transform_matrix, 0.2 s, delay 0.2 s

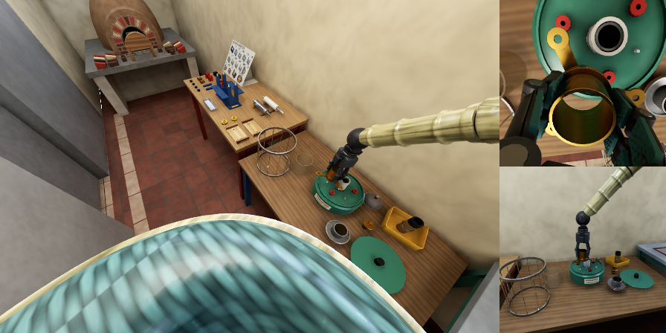R 765 46 927, -1 0 -100, -68 -73 0, 56. Base. Camera 106 50 1621, 46 40 -80, 66 -75 0
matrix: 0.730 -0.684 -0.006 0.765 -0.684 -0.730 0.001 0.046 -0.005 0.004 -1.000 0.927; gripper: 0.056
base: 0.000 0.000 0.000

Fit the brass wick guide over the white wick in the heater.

matrix: 0.582 -0.813 -0.004 0.806 -0.813 -0.582 0.000 -0.012 -0.002 0.003 -1.000 0.924; gripper: 0.046
